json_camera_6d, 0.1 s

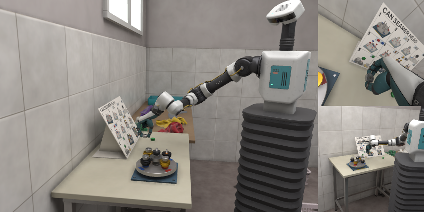R -75 155 1300, -2 98 20, -95 -8 31, 22, tips 15 27 124, 24 64 125, 6 65 125, -10 43 56, -22 42 51. Base. Camera 1379, 2 -98 -20
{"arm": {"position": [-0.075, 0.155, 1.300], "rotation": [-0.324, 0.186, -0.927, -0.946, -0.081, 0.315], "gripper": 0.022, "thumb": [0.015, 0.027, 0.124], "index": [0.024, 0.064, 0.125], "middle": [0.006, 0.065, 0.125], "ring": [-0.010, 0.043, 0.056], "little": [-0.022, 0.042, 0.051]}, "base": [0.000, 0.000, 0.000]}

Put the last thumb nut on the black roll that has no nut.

{"arm": {"position": [-0.067, 0.155, 1.268], "rotation": [-0.007, 0.192, -0.981, -1.000, -0.021, 0.003], "gripper": 0.008, "thumb": [0.016, 0.039, 0.122], "index": [0.023, 0.059, 0.124], "middle": [0.006, 0.059, 0.123], "ring": [-0.010, 0.043, 0.056], "little": [-0.021, 0.041, 0.052]}, "base": [0.000, 0.000, 0.000]}
